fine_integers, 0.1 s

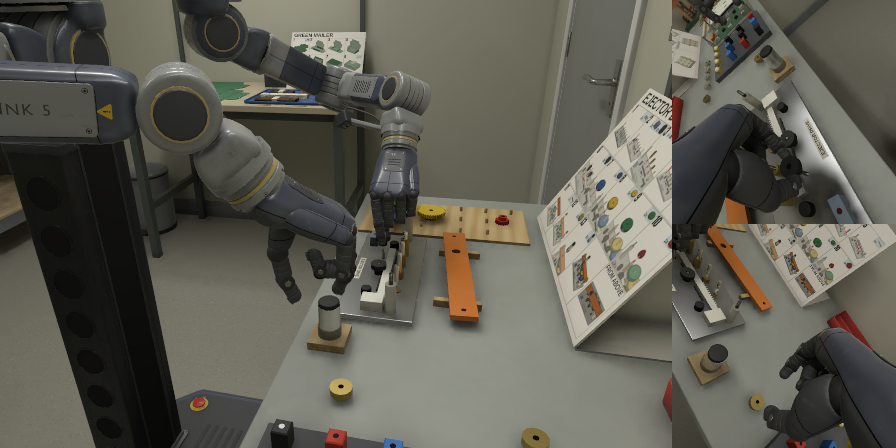R 407 -272 137, -1 0 -100, 86 51 0, 20, tips 15 22 124, 15 72 125, 6 43 74, -10 40 66, -21 39 59. L 434 38 60, 0 0 -100, 0 100 0, 10, tips 16 -30 124, 15 -64 125, 7 -45 62, -10 -43 56, -22 -42 50. Base. Camera 545 -718 426, -22 88 -42, 97 24 -2
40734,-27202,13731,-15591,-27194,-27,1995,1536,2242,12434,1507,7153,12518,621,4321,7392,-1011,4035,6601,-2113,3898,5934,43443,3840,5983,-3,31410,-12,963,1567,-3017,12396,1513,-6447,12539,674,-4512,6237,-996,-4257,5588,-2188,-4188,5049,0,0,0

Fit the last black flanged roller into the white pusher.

40746,-27198,13726,-15592,-27195,-23,2019,1527,2243,12433,1534,7160,12506,639,4330,7422,-1014,4036,6585,-2118,3911,5878,43539,3781,5732,-18,31410,-15,0,1634,-4182,12054,1735,-5259,12148,671,-4468,6265,-1008,-4281,5583,-2151,-4190,5038,-19,-24,-1
